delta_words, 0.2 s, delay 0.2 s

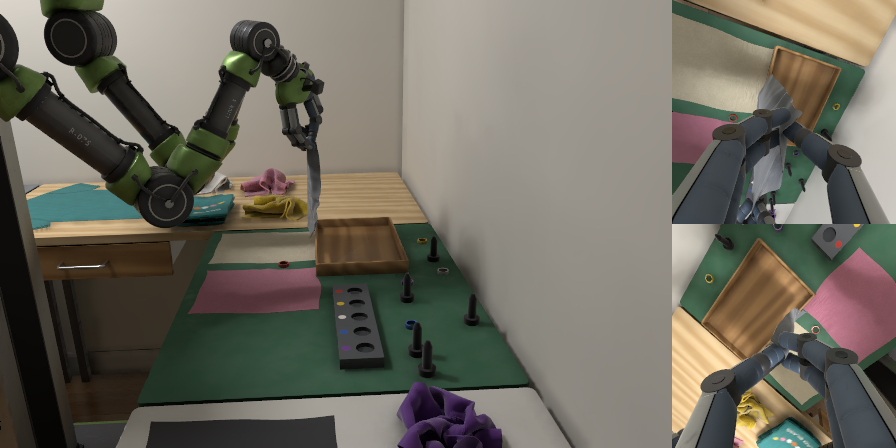R -65 233 1192, 20 98 1, -63 14 -77, 0, tips 0 -8 145, 12 3 147, -12 4 146. L -73 228 1338, 21 98 1, 95 -20 24, 0, tips 0 5 146, 12 -2 147, -12 -3 147. Base. Camera 509, -1 33 94, 100 2 0

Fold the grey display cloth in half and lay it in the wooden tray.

R left 16 down 3 near 1 ccw 1 tipright 1t500513494i500489495m500491496 L left 16 down 3 tipaway 0t500484492i500512494m500512494 B500500500
